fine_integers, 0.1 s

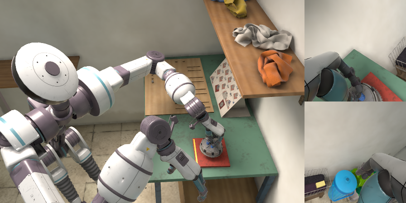R 687 100 458, 0 1 -100, 100 0 0, 119, tips 21 -14 152, 30 130 154, 6 130 155. L 556 549 130, 0 0 -100, -89 -45 0, 0, tips 11 -50 153, 35 -66 155, 9 -55 87. Base. Camera 959 -336 1351, -50 52 -69, 75 66 -4
68651,9997,45809,-22167,-22208,-55,11900,2132,-1357,15192,2993,12958,15360,575,13027,15451,55641,54899,12962,-26788,16411,-55,0,1073,-4974,15272,3484,-6602,15453,869,-5511,8746,0,0,0

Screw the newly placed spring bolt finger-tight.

68659,10006,45795,-22167,-22210,-55,11900,2124,-1353,15192,2996,12954,15362,572,13022,15453,55640,54899,12862,-26786,16416,-47,0,1073,-4474,15272,3584,-7102,15453,870,-5511,8671,-6,0,0
